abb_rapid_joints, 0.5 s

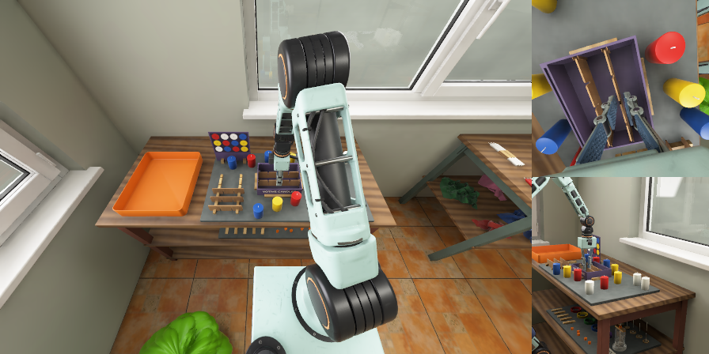R joints -16 43 -9 105 11 33 90, 509 72 65, 0 0 -100, -100 0 0, 18. Torso joints 346. Base. Head 0 52. Camera -4 135 736, 62 0 -78, 0 -100 0
MoveAbsJ [-15.6,42.8,-8.9,105.3,11.1,32.6,89.5], vmax, fine, tool0;
g_MoveTo 18.0;
Set_torso [346.3];
Set_base [0.0,0.0,0.0];
Set_head [0.0,51.6];

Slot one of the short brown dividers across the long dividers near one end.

MoveAbsJ [-24.9,36.9,-9.5,104.6,8.9,39.2,100.3], vmax, fine, tool0;
